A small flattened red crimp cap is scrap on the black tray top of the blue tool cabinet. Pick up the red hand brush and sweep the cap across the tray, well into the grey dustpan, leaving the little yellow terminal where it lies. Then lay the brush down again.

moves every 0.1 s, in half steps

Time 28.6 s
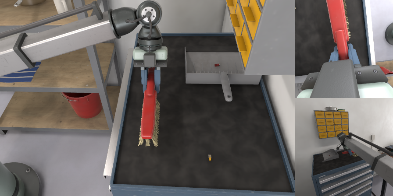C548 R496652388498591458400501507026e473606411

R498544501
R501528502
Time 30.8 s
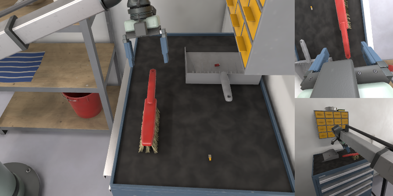C548 R495632401513589455402518507094e465590423

R499476512500500489500
hold
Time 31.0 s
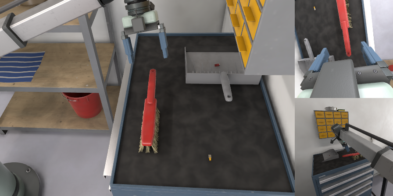C548 R495630402515588455402521507094e463588425

hold
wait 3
R501500502
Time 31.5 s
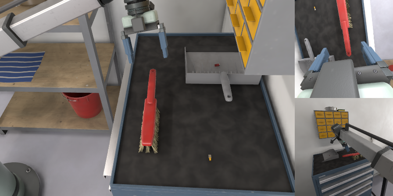C548 R495630402515588455402521507094e462588425

hold
R500500500
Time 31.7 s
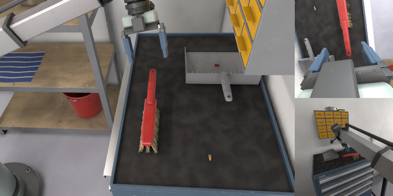C548 R495630402515588455402521507094e463587425

hold
hold
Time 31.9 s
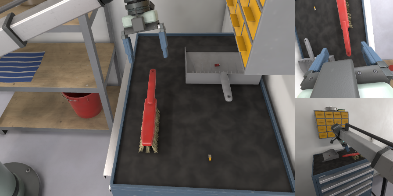C548 R495630402515588455402521507094e463588425

hold
hold
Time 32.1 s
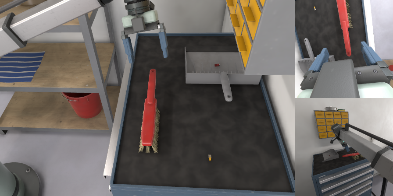C548 R495630402515588455402521507094e463587425

hold
hold
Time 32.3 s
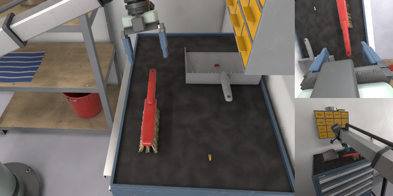C548 R495630402515588455402521507094e462587425

done
